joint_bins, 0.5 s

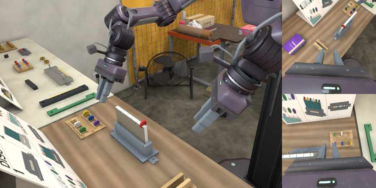R joints 42 39 -37 85 -63 -44 -91, 643 -233 990, 52 6 -85, 12 -99 0, 17. L joints 70 53 -72 107 -62 -12 -92, 546 124 1059, 36 -39 -84, -74 -68 0, 30. Torso joints 838. Base. Camera 870 437 1402, -43 -75 -51, -84 53 -7

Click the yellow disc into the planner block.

123 139 126 73 170 171 66 41 128 128 128 128 128 128 128 69 128 128 128 128
